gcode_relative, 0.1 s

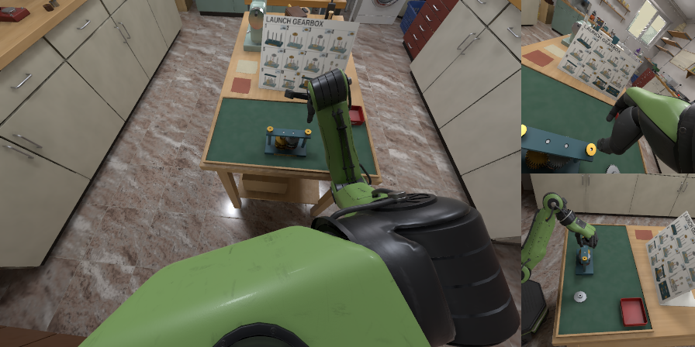R 493 -314 202, 8 -7 -99, 80 -60 10, 23, tips 15 21 125, 15 73 125, 6 44 74, -10 40 66. Base. Camera 110 -19 639, 43 -13 -89, -29 -96 0

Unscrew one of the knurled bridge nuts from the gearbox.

G91 G1 X0.0 Y0.0 Z0.0 A0.0 B0.0 C0.0 S22.5
M100 (base) 0.0 0.0 -0.3
